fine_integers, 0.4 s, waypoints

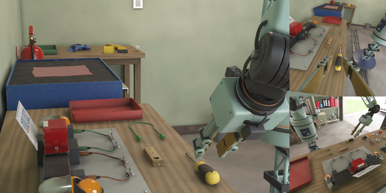R 557 554 92, 6 -72 -70, -100 -6 -3, 46. Camera 909 1420 434, -21 -95 -23, -98 22 0
55691,55377,9194,18031,-17240,7901,4595

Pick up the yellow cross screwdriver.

54945,55591,9051,17776,-17443,7451,4594
